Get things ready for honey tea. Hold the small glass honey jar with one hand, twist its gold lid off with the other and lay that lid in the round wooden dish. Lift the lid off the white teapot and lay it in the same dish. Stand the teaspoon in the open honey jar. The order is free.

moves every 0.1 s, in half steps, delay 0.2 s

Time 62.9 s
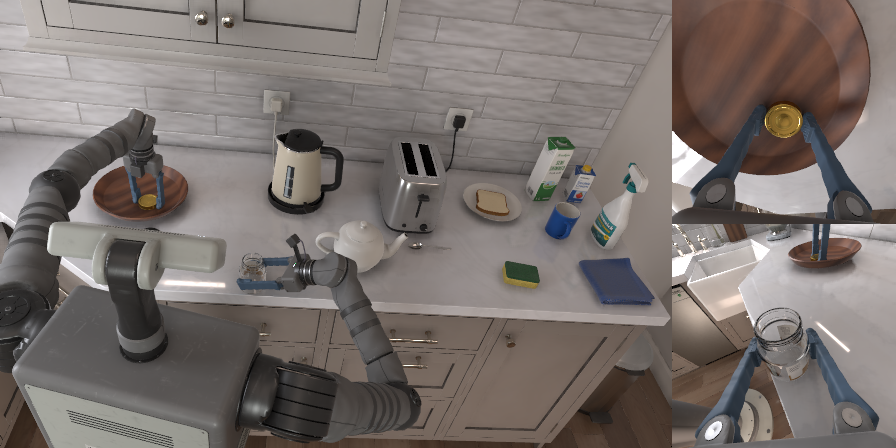C542 R473765488414543528531500595069e565762399 L392772556500600500598500478064e371700475

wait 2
R515482495 L500478500
R532464491e518486492 L507454499500502500500
R555438487499504497500e534472490 L533432494504506500500
R572424488498508495497 L564428485510514497503
R592420500491522484500 L603436474515522495500e467472491
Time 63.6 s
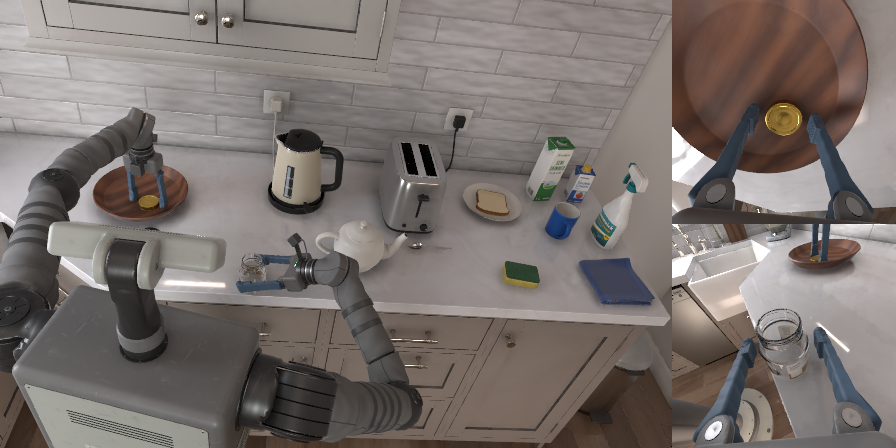C542 R475762487414543528531500595092e567760398 L392768556500600500598500478078e370697475

R613426515482538474495 L631448468517528494500
R626434531475552464500 L650458465520530493500
R633440540468560461500 L657460463521532491500
R636442543464564462500 L660462460522532489500
R638442544458566464495 L660462460522534487503
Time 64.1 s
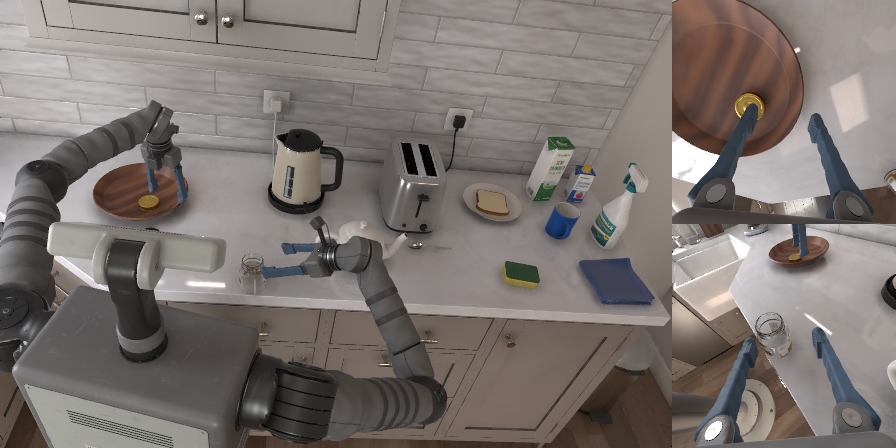C542 R493749488425555537546503589087e577749397 L411758552503600509594501465081e366693474

R638442542455566467500 L660464460520534487500
R640444543453566473500e511382560 L660464460521534485500
R640448543452568479500e500390558 L660464460519534484500
R639454545454570486495 L663464459520534482500
R639464547458574492500 L661464458518534481500
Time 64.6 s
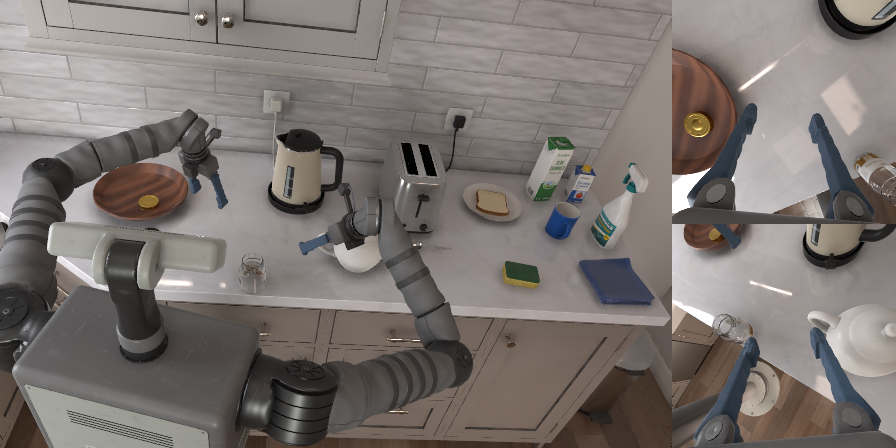C542 R519738497459580543580509559082e585726406 L442750544514597522583501445084e371692475

R638474548462576498497 L661464458518532481500
R636488552469578503500 L661464458518532481500
R636500554476580506497 L661464457519532480500
R630514556486582507500 L661464457518534477500
R627524559494584509497e491488512 L661464457516534476500
